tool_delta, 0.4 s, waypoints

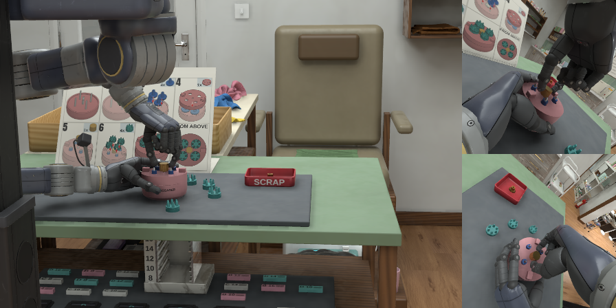R -159 390 1704, -1 100 -2, 97 1 -23, 14, tips 15 26 124, 15 67 125, 7 43 74, -10 40 66, -21 40 59. L -157 432 1702, 94 25 -22, -27 20 -94, 96, tips 16 10 123, 23 -107 124, 5 -102 126, -12 -100 122, -28 -97 106. Base. Camera 485, 0 22 98, 100 1 0

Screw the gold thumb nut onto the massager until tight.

R499499499499501410501t500500500i500499500m500500500r500500500l500499501 L496502502499500498489t497489502i494509503m501513501r502506501l500499499 B500500500
